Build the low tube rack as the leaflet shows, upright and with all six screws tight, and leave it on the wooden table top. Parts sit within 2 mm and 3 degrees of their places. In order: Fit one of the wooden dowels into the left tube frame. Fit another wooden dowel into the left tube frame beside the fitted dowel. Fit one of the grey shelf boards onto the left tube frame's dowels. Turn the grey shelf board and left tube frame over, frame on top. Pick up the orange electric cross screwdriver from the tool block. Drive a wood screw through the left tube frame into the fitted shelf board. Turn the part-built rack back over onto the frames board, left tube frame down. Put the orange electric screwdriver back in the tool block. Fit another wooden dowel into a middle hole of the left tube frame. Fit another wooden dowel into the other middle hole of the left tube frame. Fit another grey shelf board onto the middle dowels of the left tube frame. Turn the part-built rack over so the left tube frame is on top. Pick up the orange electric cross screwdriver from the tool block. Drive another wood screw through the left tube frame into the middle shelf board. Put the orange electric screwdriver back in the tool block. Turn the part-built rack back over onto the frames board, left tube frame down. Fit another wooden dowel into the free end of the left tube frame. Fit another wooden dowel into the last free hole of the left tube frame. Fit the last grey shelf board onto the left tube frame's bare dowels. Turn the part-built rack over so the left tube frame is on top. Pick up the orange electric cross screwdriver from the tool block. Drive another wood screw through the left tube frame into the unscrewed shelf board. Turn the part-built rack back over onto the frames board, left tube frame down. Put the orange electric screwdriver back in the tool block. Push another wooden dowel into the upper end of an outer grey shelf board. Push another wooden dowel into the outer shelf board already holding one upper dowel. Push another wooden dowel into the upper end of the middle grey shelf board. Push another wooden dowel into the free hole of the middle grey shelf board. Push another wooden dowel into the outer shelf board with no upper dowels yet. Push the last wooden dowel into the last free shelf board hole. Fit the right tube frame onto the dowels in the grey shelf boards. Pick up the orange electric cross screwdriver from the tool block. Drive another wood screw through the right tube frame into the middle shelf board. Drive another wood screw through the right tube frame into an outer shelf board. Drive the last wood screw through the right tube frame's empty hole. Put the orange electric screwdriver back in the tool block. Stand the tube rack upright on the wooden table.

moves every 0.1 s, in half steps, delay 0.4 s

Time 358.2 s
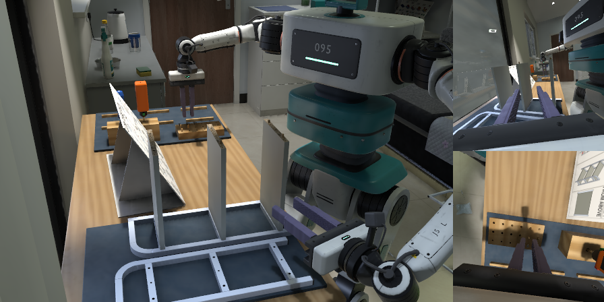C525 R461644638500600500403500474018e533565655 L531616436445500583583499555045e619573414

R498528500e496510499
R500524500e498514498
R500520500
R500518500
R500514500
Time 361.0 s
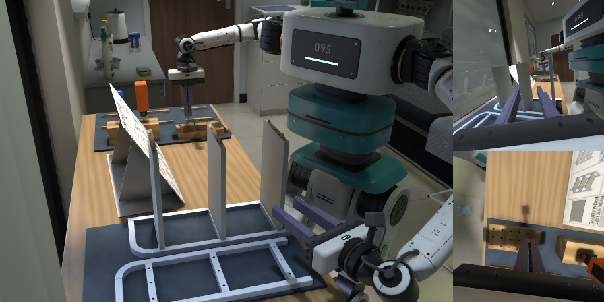C525 R462640630501600500403501474004e532564655 L531616436445500583583499555045e619573414

R518444393499502496500e422494483
R516444393498502498500e408490471
R516444391e405488466
R512442390498502500500e397484454
R510444392498504500500
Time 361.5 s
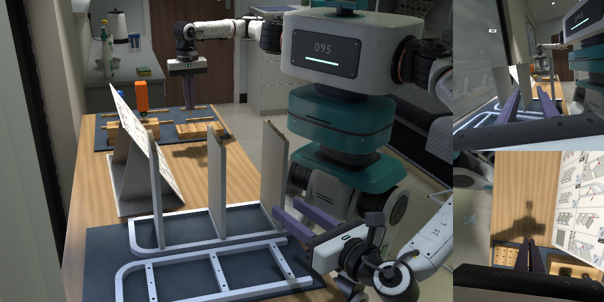C525 R467624602503600500403503475004e519563654 L531616436445500583583499555045e619573414

R510444392498502500500
R506444391498502502500
R506446391497502504500
R505448389495500503500
R505448389495500505500e436458394
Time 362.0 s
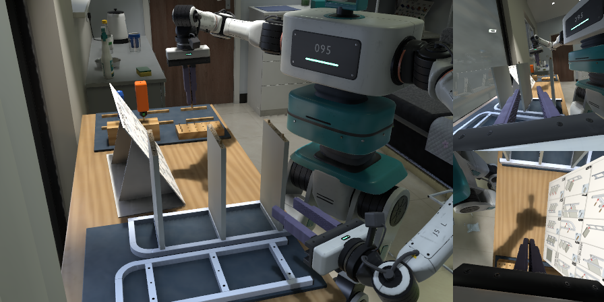C525 R471608573504600500403504477004e492559642 L531617437445500583583499555045e619574414

R507452387495500505500e449454393
R509456386497498506500e460454389
R513462386497496504500
R521472386497496504500
R531484388
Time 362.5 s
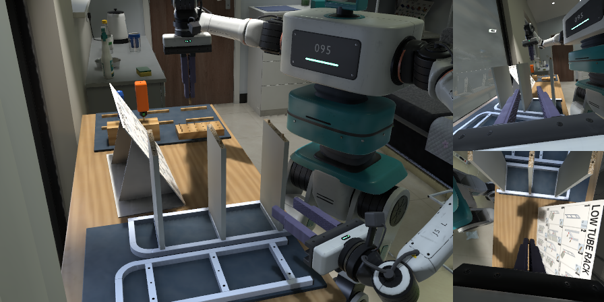C525 R473593542501600498402501478004e468549614 L531616436445500583583499555045e619573414

R544498396500498500500
R554512408502496498500
R552520428502498498500
R541518453503500496500
R525512476
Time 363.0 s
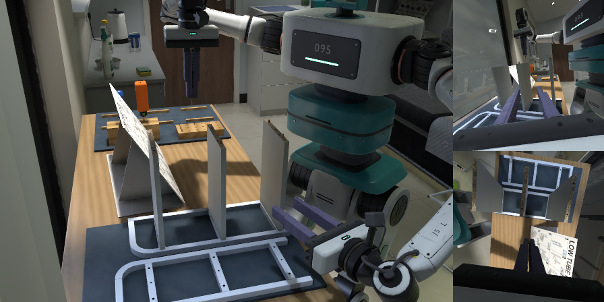C525 R478583511498600497403497476004e461539582 L531616436445500583583499555045e619573414

R510506492
hold
hold
hold
hold
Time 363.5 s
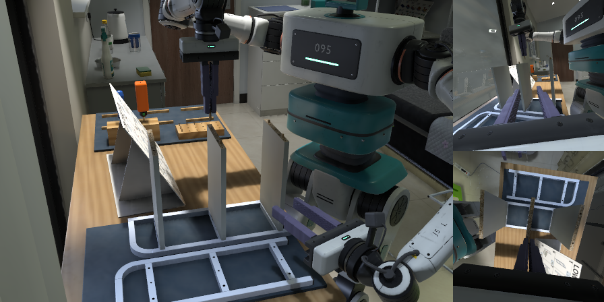C525 R490587494500600501403500475004e463537561 L531616436445500583583499555045e619573414

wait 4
R500506500
R500510500500498500500
R502516500
R502520500
R502520500
R500516500e499500506
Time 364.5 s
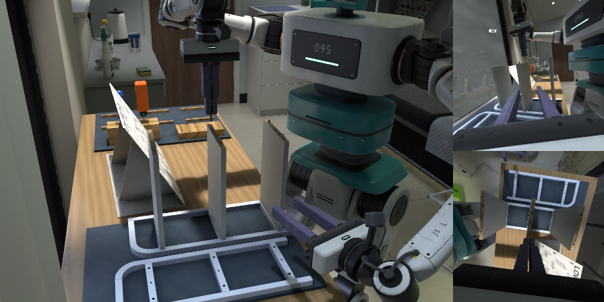C525 R490587494500600500403500474004e463538561 L531616436445500583583499555045e619573414

R500512500
R500512502
hold
R498512500
hold
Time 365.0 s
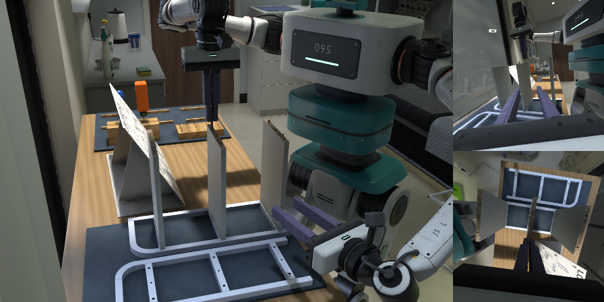C525 R491592494500600500404500474004e462539562 L531616437445500583583499555045e619573414

hold
R500508500 Le494494501
R500502500
R498492500
R494482499
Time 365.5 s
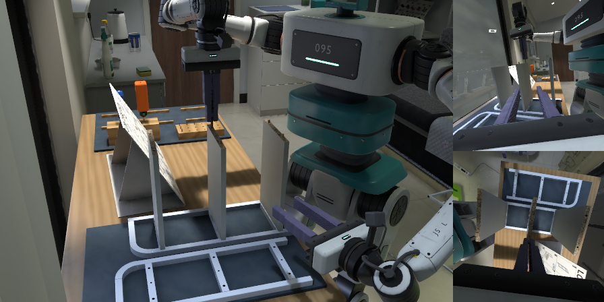C525 R491592494500600500404500474004e462539562 L531616437445500583583499555045e619573414

R492474499
R490476498
R491482496
R492488499
R496494499
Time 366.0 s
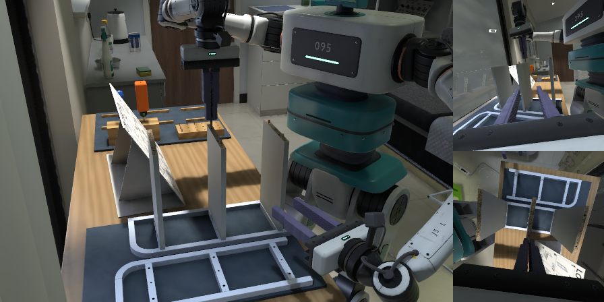C525 R490590494500600500404500474004e462537562 L531617436445500583583498555045e618573414

hold
R500500500
hold
hold
hold
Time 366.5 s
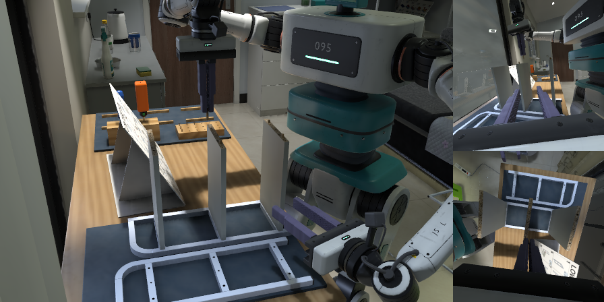C525 R488586493500600500404500474004e463536562 L531616436445500583583499555045e618573414

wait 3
R502502500496500499500
R506506501492500499500
R507510503489500496500
R510512502485500495500
R508514501485500495500
R508514501489500496500
R504514501
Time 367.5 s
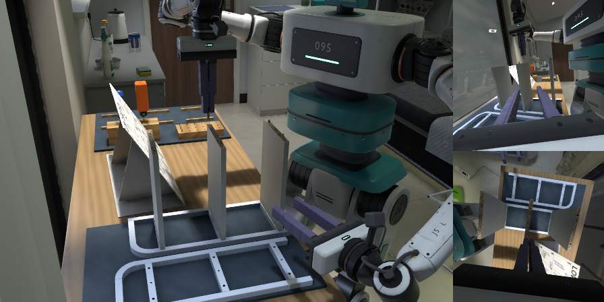C525 R489586493501600496404500474004e462536563 L531616436445500583583499555045e618573414

R502514500498500500500
R500516500
R500516500
R500512500
R500512500
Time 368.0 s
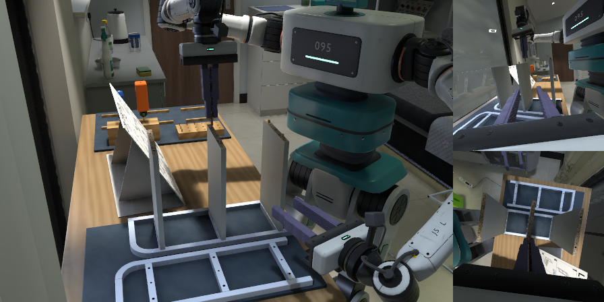C525 R491590494504599486404500474004e460540571 L531616436445500583583499555045e618573414

hold
hold
hold
R500508500
R500502500500500500500
R498492500
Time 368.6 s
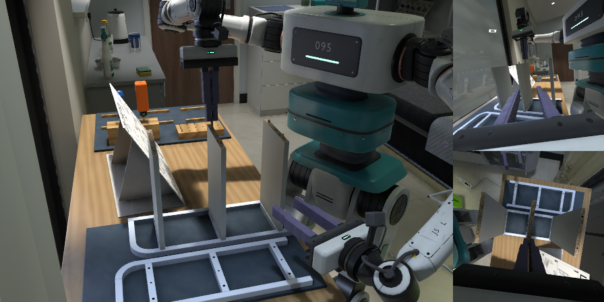C525 R491592494504599485403500474004e460542571 L531616437445500583583499555045e618573414

R496482499
R493476497
R491476496
R490482498
R492488499
R496494499
hold
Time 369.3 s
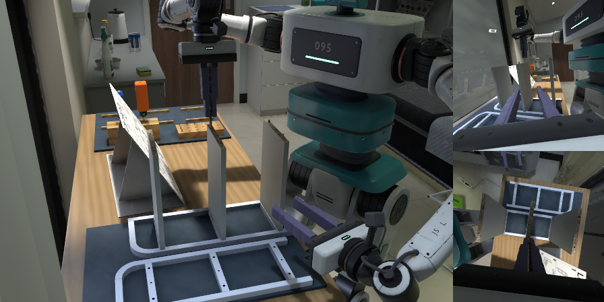C525 R490589494504599485404500474004e460540571 L531616436445500583583499555045e618573414

R500500500
hold
hold
hold
hold
hold
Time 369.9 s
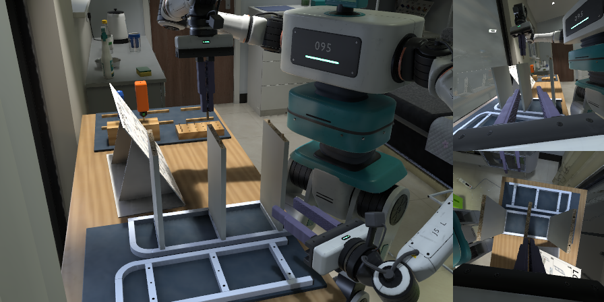C525 R488586493504599485404500474004e460539571 L531616436445500583583499555045e618573414

hold
R502502500510500502500
R504504501521500506500
R506508501533500508500e521466433
R506510501543500512500e534448419
R506508501546500515500e548442407
R508506501544500512500e555448411
R506506501539500511500e552464426
R504508501529500509500e544478441
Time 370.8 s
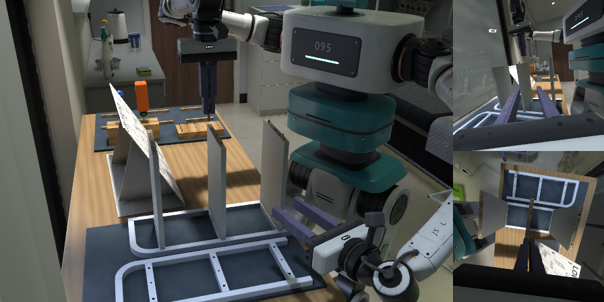C525 R489587493499600505403501474004e463535562 L531616436445500583583499555045e618573414

R502512500515500505500e527488466
R500514500506500501500e512492488
R500516500e505494497
R500514500e504492501
R500512500e504492501
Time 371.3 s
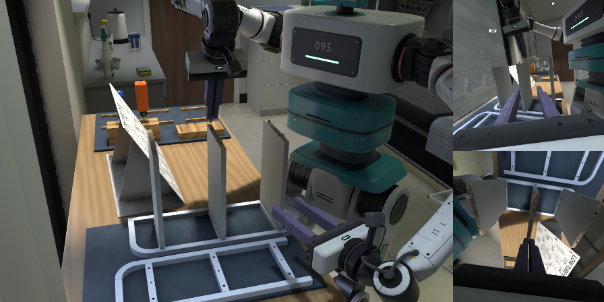C525 R491589494489591540403500474004e476524540 L531616436445500583583499555045e618573414

R500510500e504492501
hold
hold
R500504502
R500498500e508488501
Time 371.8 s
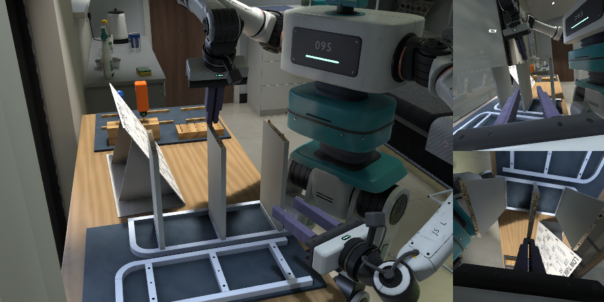C525 R491592494489591541403500474004e479522538 L531616436445500583583499555045e618573414

R498488500e514478501
R496478499e512480502
R492474500e506486503
R488478500e503490505
R490482498
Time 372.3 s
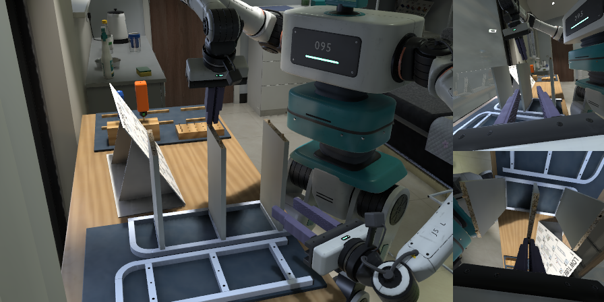C525 R491592493489591541403500474004e480520538 L530617436445500583583499555045e618573414

R494488499
hold
R498498502
hold
R500500500
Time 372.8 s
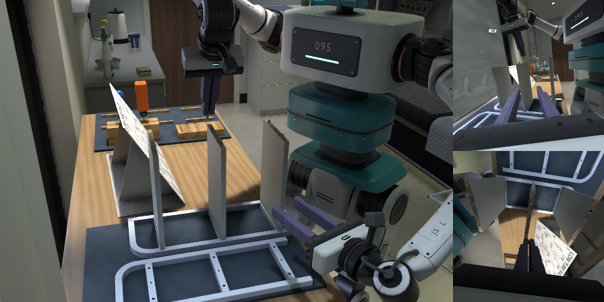C525 R489586493489591540403500474004e482516539 L531616436445500583583499555045e618573414

hold
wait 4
R502504500490500498500
R504506503479500494500
R506508503467500490500
R507512503459500488500
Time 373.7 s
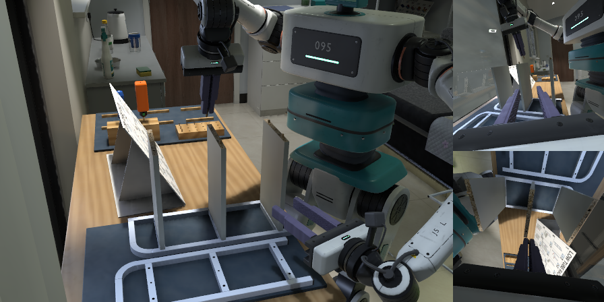C525 R488585493489591541403500474004e482516539 L531616436445500583583499555045e618573414

R509512504459500488500
R509512504463500489500
R506512501477500494500
R502514500491500496500
R500516498
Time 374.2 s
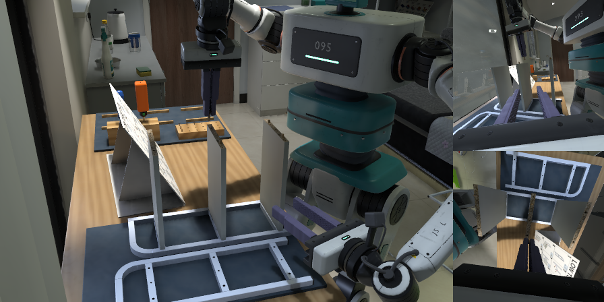C525 R490588494496599515404500474004e474515554 L531616436445500583583499555045e618573414

R500518500
R500514500
R500510502
R500506502
hold
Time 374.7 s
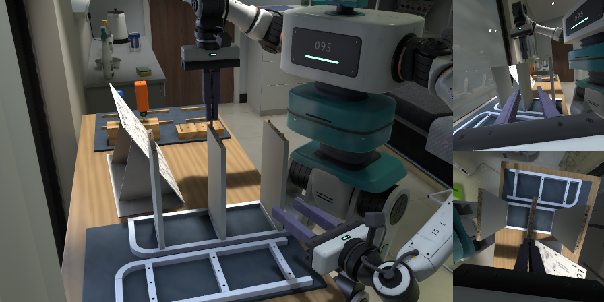C525 R491592494500600500403500474004e469518566 L531617436445500583583499555045e618573414

hold
R500506500
R500512500
R500518500
R500520500
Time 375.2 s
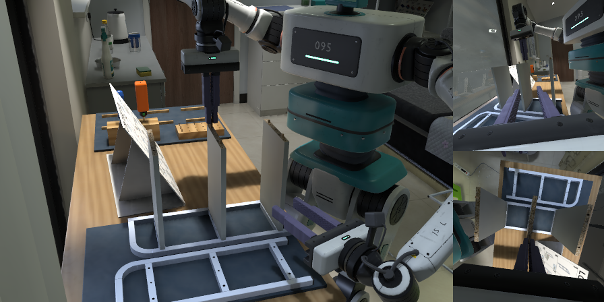C525 R491593494500600500403500474004e468519566 L531616436445500583583499555045e618573414

hold
R500512502
R500510500500500500500
hold
hold
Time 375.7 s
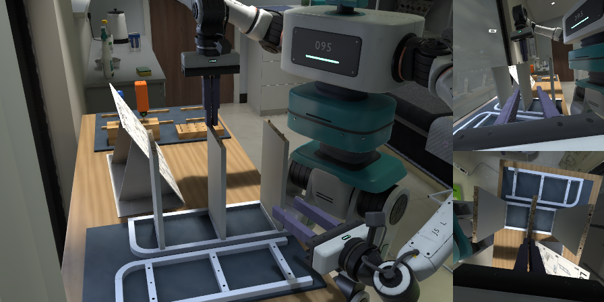C525 R491595494500600500403500474004e468520566 L531616437445500583583499555045e618573414

R500500502
hold
hold
hold
hold
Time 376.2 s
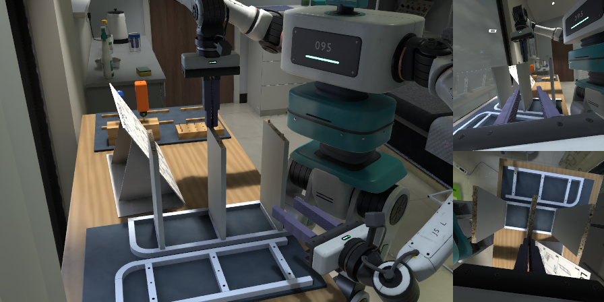C525 R491596494500600500403500474004e468520566 L531616436445500583583499555045e618573414

hold
hold
R500500500
hold
hold
hold
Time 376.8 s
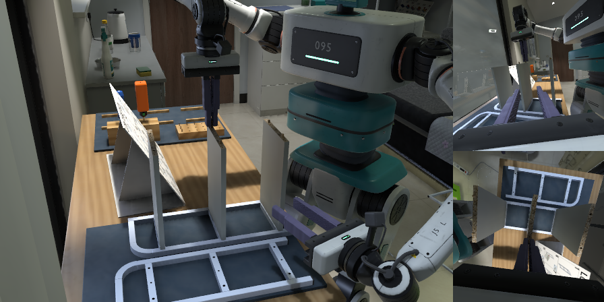C525 R491595495500600500403500474004e468520566 L531616436445500583583499555045e618573414

R500500500500500500514
R500500500500500500500
hold
hold
R500500502
hold
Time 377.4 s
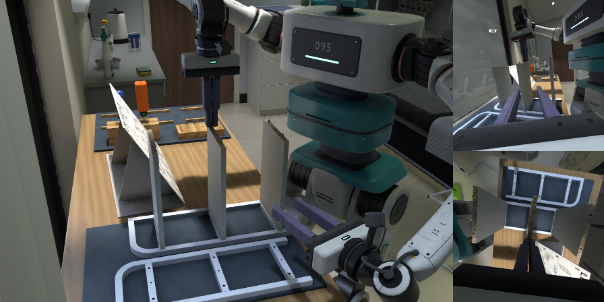C525 R491595494500600500403500474004e468520566 L531616436445500583583499555045e618573414

hold
R500498498
R500496498
R500486498
R498476498
R492476499
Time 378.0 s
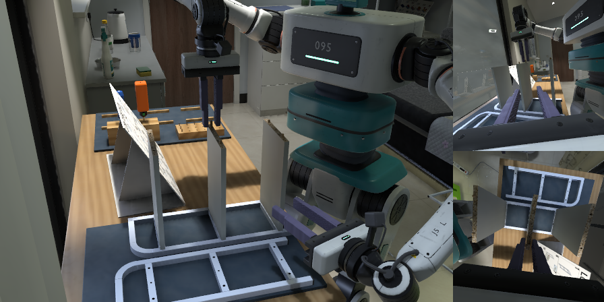C525 R491595495500600500403500474018e468520566 L531616436445500583583499555045e618573414

R486484497
R486496497
R489508496
R491518496
R496522499
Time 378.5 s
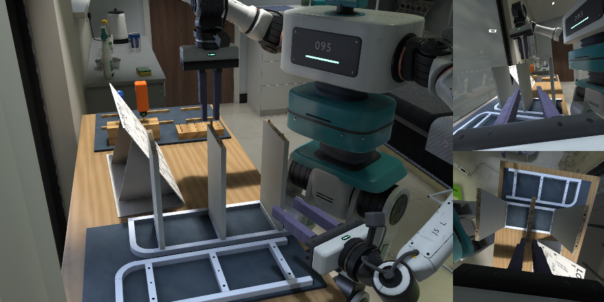C525 R490591494500600500403500474018e469519566 L531616436445500583583499555045e618573414

R500524500
R500536502
R500542502
R500542502
R500532502
